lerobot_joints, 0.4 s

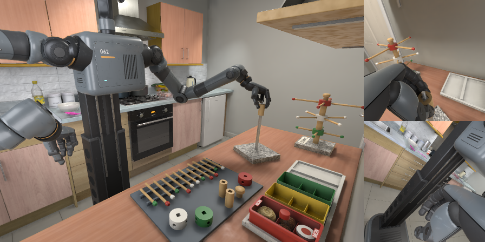R joints -3 98 -35 115 -57 81 45, 231 -301 187, -15 12 -98, -76 62 19, 22, tips 17 28 124, 25 66 125, 6 66 125, -13 40 67. L joints 6 38 16 105 30 -72 49, 586 494 273, 33 -31 -89, -73 -68 -3, 19, tips 17 -27 123, 25 -63 125, 6 -63 124, -14 -43 56. Torso joints 831. Base. Camera 872 -457 474, -62 72 -30, 76 65 0
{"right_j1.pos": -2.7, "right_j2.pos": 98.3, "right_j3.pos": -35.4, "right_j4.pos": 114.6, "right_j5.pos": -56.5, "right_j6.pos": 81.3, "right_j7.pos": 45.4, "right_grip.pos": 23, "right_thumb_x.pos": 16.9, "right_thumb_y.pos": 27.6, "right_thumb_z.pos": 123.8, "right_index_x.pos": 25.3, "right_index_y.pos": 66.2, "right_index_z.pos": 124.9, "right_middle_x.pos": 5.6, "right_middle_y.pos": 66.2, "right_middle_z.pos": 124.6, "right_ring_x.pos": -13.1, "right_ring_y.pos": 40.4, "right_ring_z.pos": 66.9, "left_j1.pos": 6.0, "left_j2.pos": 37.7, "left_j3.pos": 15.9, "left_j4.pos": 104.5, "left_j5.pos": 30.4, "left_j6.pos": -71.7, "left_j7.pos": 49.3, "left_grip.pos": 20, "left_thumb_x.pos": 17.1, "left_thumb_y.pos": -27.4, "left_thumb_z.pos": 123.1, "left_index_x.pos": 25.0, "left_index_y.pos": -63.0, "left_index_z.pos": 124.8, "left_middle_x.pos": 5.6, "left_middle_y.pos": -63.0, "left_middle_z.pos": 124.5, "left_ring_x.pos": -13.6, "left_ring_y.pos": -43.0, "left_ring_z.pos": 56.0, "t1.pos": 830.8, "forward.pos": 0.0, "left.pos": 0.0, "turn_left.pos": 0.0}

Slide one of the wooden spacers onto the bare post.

{"right_j1.pos": -2.6, "right_j2.pos": 98.1, "right_j3.pos": -35.4, "right_j4.pos": 114.5, "right_j5.pos": -56.6, "right_j6.pos": 81.4, "right_j7.pos": 45.5, "right_grip.pos": 23, "right_thumb_x.pos": 17.3, "right_thumb_y.pos": 27.3, "right_thumb_z.pos": 123.2, "right_index_x.pos": 25.1, "right_index_y.pos": 66.2, "right_index_z.pos": 124.2, "right_middle_x.pos": 5.6, "right_middle_y.pos": 66.1, "right_middle_z.pos": 124.1, "right_ring_x.pos": -13.1, "right_ring_y.pos": 40.6, "right_ring_z.pos": 67.4, "left_j1.pos": 3.2, "left_j2.pos": 33.5, "left_j3.pos": 13.3, "left_j4.pos": 99.2, "left_j5.pos": 27.2, "left_j6.pos": -62.5, "left_j7.pos": 47.2, "left_grip.pos": 5, "left_thumb_x.pos": 22.3, "left_thumb_y.pos": -65.5, "left_thumb_z.pos": 106.1, "left_index_x.pos": 23.0, "left_index_y.pos": -41.2, "left_index_z.pos": 115.8, "left_middle_x.pos": 5.6, "left_middle_y.pos": -43.3, "left_middle_z.pos": 115.2, "left_ring_x.pos": -13.5, "left_ring_y.pos": -43.1, "left_ring_z.pos": 55.9, "t1.pos": 830.8, "forward.pos": 0.2, "left.pos": 0.0, "turn_left.pos": 0.0}
